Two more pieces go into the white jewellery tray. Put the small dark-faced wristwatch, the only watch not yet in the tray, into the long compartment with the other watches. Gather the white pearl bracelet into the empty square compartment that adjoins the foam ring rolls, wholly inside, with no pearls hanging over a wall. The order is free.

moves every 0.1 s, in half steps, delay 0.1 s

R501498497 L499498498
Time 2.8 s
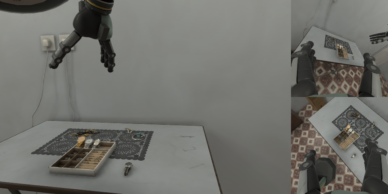C510 R463500385459581542575504566126t500425645i523574647m500574647r477574647e558450319 L371505346542523588586460468126t500576645i523426647m500426647r477426647e294458230

Ri500503499r500503499
Ri500511495r500511495
Ri500517491r500517491
Ri500521487r500521487
Ri500517489r500517489
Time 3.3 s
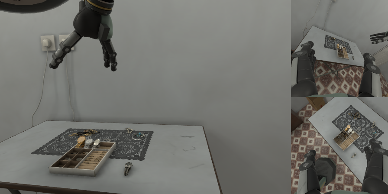C510 R463500385459581542575504566126t500425645i523586641m500574647r477586641e558450319 L371505346543523588586460468126t500576645i523426647m500426647r477426647e294458230

Ri500512492r500512492
Ri500507494r500507494
Ri500504496r500504496
hold
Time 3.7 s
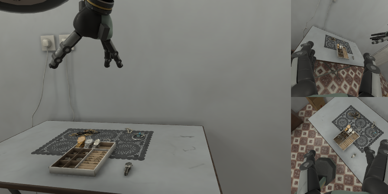C510 R463500385459581542575504566126t500424645i523600631m500574647r477600631e558450319 L371505346543523588586460468126t500576645i523426647m500426647r477426647e294458230

R502508499500504500500t500504500m500496500
R506522500500508500500t500507500m500493500
R509524501502510499500t500510500m500490500
R508516499t500511500m500490500
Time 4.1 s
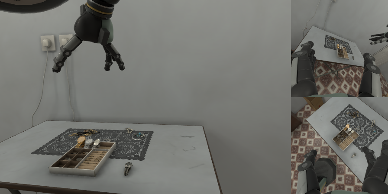C510 R464503385461581543577504564121t500429645i523602629m500568647r477602629e558450319 L371505346543523588586460468126t500576645i523426647m500426647r477426647e294458230

R506510498500504500500t500510500m500490500
R504508499499504498500t500508500m500489500
R504510499499504498500t500506499m500489499
R502510499500504500500t500506499m500489499
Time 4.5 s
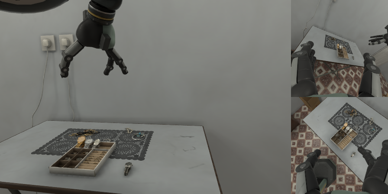C510 R465506386463582544579503561098t500440646i523602629m500555647r477602629e558449319 L371505346543523588586460468126t500576645i523426647m500426647r477426647e294458230

R504508501500504500500t500506500m500490500
R506508498500504500500t500507500m500489500
R506510498500504500500t500508500m500494500
R508510499501506502500t500509500m500495500e503530508
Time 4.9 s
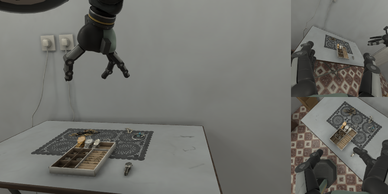C510 R466508386464582545581503558079t500446645i523602629m500543646r477602629e558449319 L371505346543523588586460468126t500576645i523426647m500426647r477426647e294458230

R511512500499508503500t500509499m500496500e507568521
R506512500499506503500t500509499e501582532
R500510500501504497500t500498500i500500501r500500501e494572543
R498508501t500504500i500499501m500487498r500499501e488562543 L501500497
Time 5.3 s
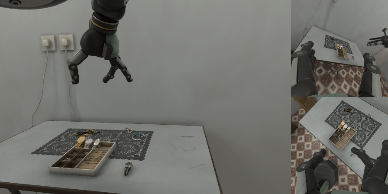C510 R468511387465581546584505554065t500456645i523603629m500539646r477603629e559461322 L371505346543523588586460468126t500576645i523426647m500426647r477426647e294458230

R501508502501504497500t500502500i500500501m500499500r500500501e487552534
R503510501t500505500e488548526 Le501502502
R504512499499504498500t500504500m500506501e488540521
R503512501499506498500e490524519
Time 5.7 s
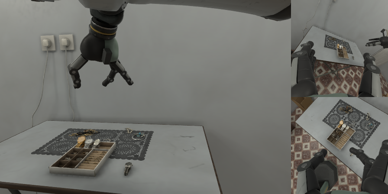C510 R468514388468582548585503552061t500458645i523603629m500536646r477603629e557473328 L371505346543523588586460468126t500576645i523426647m500426647r477426647e294458230

R504514501e494512508
R504512501500506500500e497504503
R506514500500506500500t500501500e498506501
R504514501502506499500e497504503
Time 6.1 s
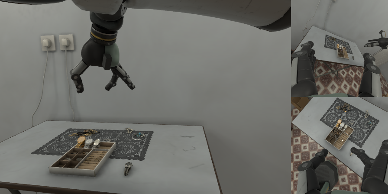C510 R469517388470582549587503548061t500459645i523603629m500538647r477603629e556477330 L371506346542523588586460468126t500576645i523426647m500426647r477426647e294458230

R506514500502506499500e498506501
R506514500500506500500e498506501
R504512501500506500500e497502503
R504516501499506498500e499504504
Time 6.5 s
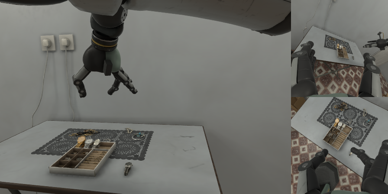C510 R471520389473582550590502545060t500460645i523603629m500538647r477603629e556478330 L371505346543523588586460468126t500576645i523426647m500426647r477426647e294458230

R514542504501516497500e497516503
R525572506501528497500
R532590508501536497500e499488503
R534594511501538496500e494470519
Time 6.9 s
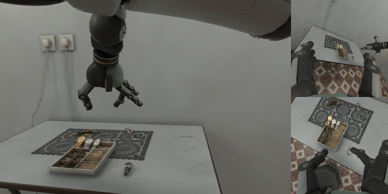C510 R475532391482583554595501530060t500460645i523603629m500538647r477603629e556481330 L371506346542523588586460468126t500576645i523426647m500426647r477426647e294458230

R533596514501536496500e484476531
R533596514501536496500
R534594513499536496500
R531584515501534497500
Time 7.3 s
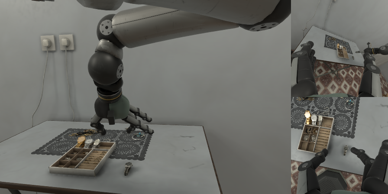C510 R482554394500583556600497503060t500460645i523603629m500538647r477603629e553476335 L371506346542523588586460468126t500576645i523426647m500426647r477426647e294458230

R525570510501528497500
R521554505501520497500
R514534504499514498500
R509520501500508500500
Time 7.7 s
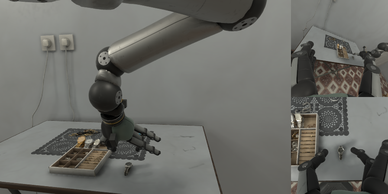C510 R488568397512583555599496484060t500460645i523603629m500538647r477603629e547474345 L371506346542523588586460468126t500576645i523426647m500426647r477426647e294458230

R502508499500504500500
hold
hold
hold
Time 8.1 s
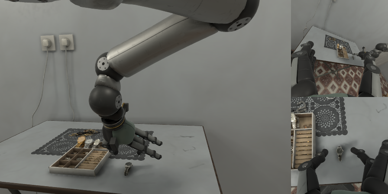C510 R488570397514583554598496481060t500460645i523603629m500538647r477603629e545474347 L371505346542523588586460468126t500576645i523426647m500426647r477426647e294458230

hold
hold
R501496496
hold
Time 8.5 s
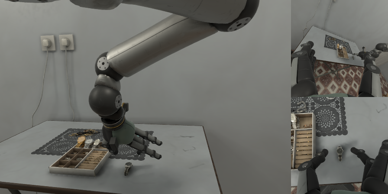C510 R488570397514583554598496481060t500460645i523603629m500538647r477603629e545474347 L371505346542523588586460468126t500576645i523426647m500426647r477426647e294458230

hold
hold
R502512499t500503500m500497500
R502528499t500506500m500494500
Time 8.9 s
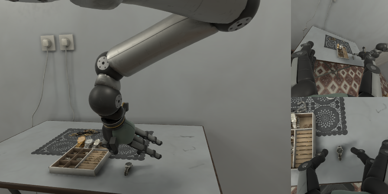C510 R488570397514583554598496481060t500460645i523603629m500538647r477603629e545474347 L371505346543523588586460468126t500576645i523426647m500426647r477426647e294458230

R501536497t500509500m500490500
R501536497t500511500m500489500
R503530497t500504499m500495499
R502522499t500512498i500496503m500484496r500496503
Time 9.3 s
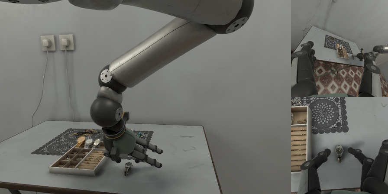C510 R489578397514583554598495481042t500468645i523603629m500528647r477603629e543475349 L371506346542523588586460468126t500576645i523426647m500426647r477426647e294458230

R499516498t500502500i500500499m500498500r500500499
R499510498i500501499m500499500r500501499
R501504497t500508499i500499501m500490498r500499501
Rt500501500i500501499m500502501r500501499
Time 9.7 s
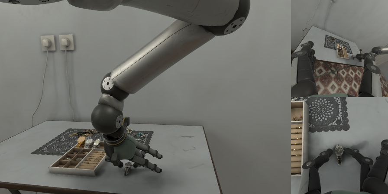C510 R489582397514583554598496481033t500472645i523602629m500523646r477602629e542476350 L371505346543523588586460468126t500576645i523426647m500426647r477426647e294458230

hold
Rt500497501m500508502
R499498498t500499501m500502501
Rt500503500m500496500
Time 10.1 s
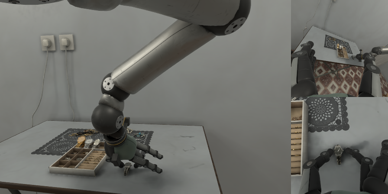C510 R489582397514583554598496481032t500474645i523602629m500524647r477602629e542476350 L371505346543523588586460468126t500576645i523426647m500426647r477426647e294458230

Rt500505500
Rt500505500m500495500
Rt500505500m500495500
Rt500505500m500495500
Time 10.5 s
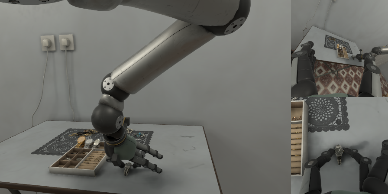C510 R489582397514583554598496481024t500478645i523602629m500520647r477602629e542476350 L371505346542523588586460468126t500576645i523426647m500426647r477426647e294458230

Rt500501499m500497499
Rt500504498i500499501m500493497r500499501
Rt500505498i500496503m500491496r500496503
Rt500506498i500495504m500491497r500495504
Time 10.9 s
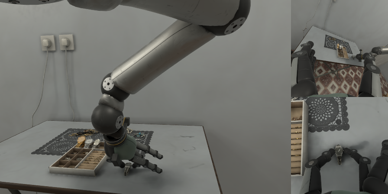C510 R489582397514583554598496481022t500478645i523602629m500518646r477602629e542476350 L371505346543523588586460468126t500576645i523426647m500426647r477426647e294458230

Ri500494505m500492498r500494505
Ri500495504r500495504
Ri500495504r500495504
Ri500494504r500494504
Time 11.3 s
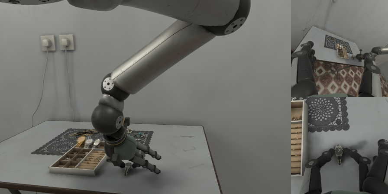C510 R489582397514583554598496481022t500479645i523596634m500518646r477596634e542476350 L371505346543523588586460468126t500576645i523426647m500426647r477426647e294458230

R499488498i500494504r500494504
R499474498i500494504r500494504
R500460500
R497448503i500495503r500495503
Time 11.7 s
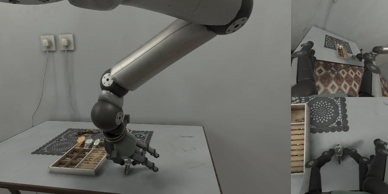C510 R489578397514583554598496481022t500479645i523589639m500518647r477589639e543476349 L371506346543523588586460468126t500576645i523426647m500426647r477426647e294458230

R487442517i500495503r500495503
R476442534
R464458553502500499500i500496502r500496502
R455482569504502501500
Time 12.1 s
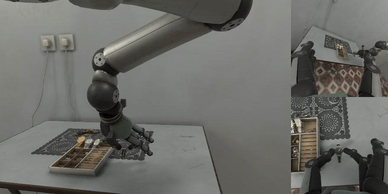C510 R485567403513583554598496482022t500479645i523584642m500518647r477584642e543474350 L371505345542523588586460468126t500576645i523426647m500426647r477426647e294458230

R449498578
R448502580503500501500
R449502578504498501500
R452502573
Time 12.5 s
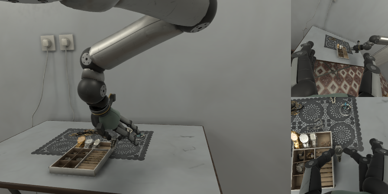C510 R474566420513582556598497481022t500479645i523582642m500518647r477582642e531473361 L371506346543523588586460468126t500576645i523426647m500426647r477426647e294458230

R459506559503500501500
R469510545
R479508531
R489504517
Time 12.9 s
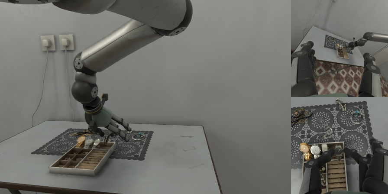C510 R466569432513581557598498481022t500479645i523582642m500518647r477582642e520474368 L371506346542523588586460468126t500576645i523426647m500426647r477426647e294458230

R496500506
hold
hold
hold
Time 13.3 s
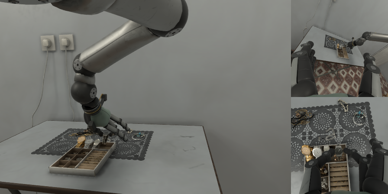C510 R465569434513581557598498481022t500479645i523582642m500518647r477582642e518474369 L371505346543523588586460468126t500576645i523426647m500426647r477426647e294458230

R499500498
R499506496
R499514496
R499520496
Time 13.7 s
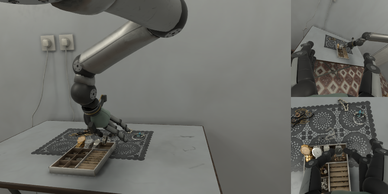C510 R464570434513581557598498481022t500479645i523582642m500518647r477582642e517474369 L371505346543523588586460468126t500576645i523426647m500426647r477426647e294458230

R499520496
R499518496
R499514498
R499508498
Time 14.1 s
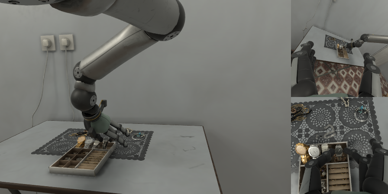C510 R464575434513581557598498481022t500479645i523582642m500518647r477582642e516476370 L371506346543523588586460468126t500576645i523426647m500426647r477426647e294458230

R501506497
hold
hold
hold
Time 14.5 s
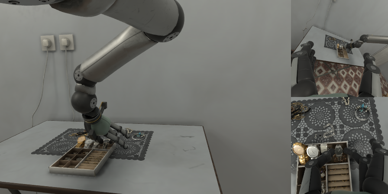C510 R464577434513581557598498481022t500479645i523582642m500518647r477582642e516477370 L371505346543523588586460468126t500576645i523426647m500426647r477426647e294458230

Rt500503500m500496499
Rt500499500m500499500
Rm500501500
R499498498
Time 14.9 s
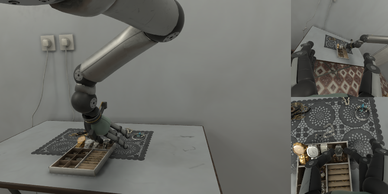C510 R464577434513581557598498481023t500478645i523582642m500519647r477582642e516477370 L371505346543523588586460468126t500576645i523426647m500426647r477426647e294458230

Rt500499500m500501500
Rm500501500
Rt500497500m500503500
hold
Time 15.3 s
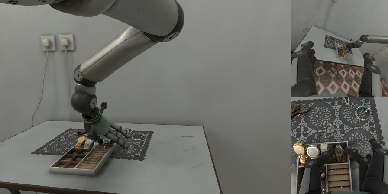C510 R464577434513581557598498481026t500477645i523582642m500520647r477582642e516477370 L371505346543523588586460468126t500576645i523426647m500426647r477426647e294458230

Rt500498500i500508495m500503500r500508495
Ri500514492r500514492
Ri500515491r500515491
hold
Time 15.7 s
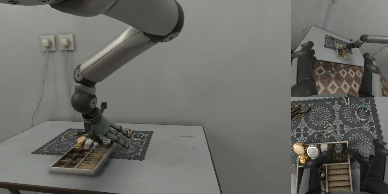C510 R464577434513581557598498481031t500475645i523592637m500523647r477592637e516477370 L371505346543523588586460468126t500576645i523426647m500426647r477426647e294458230

Ri500508494r500508494
hold
R499490498
R499478498i500502498r500502498
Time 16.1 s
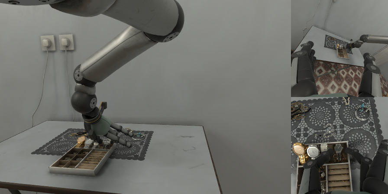C510 R464577434513581557598498481031t500475645i523601630m500523647r477601630e516477370 L371505346543523588586460468126t500576645i523426647m500426647r477426647e294458230

R501466497
R501456497
R499444498i500502498r500502498
R499434498
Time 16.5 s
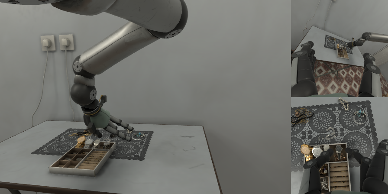C510 R464569434512581557598498481031t500475645i523601631m500523647r477601631e518475369 L371505346543523588586460468126t500576645i523426647m500426647r477426647e294458230

R500436500
R500450500
R501470497
hold
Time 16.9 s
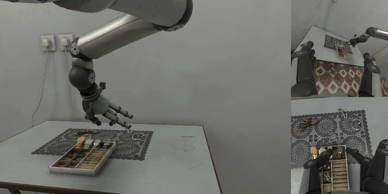C510 R464557434512581557598498481031t500475645i523601631m500523647r477601631e520471368 L371505346543523588586460468126t500576645i523426647m500426647r477426647e294458230

hold
hold
Rt500498501m500503500
Rt500486504m500515503
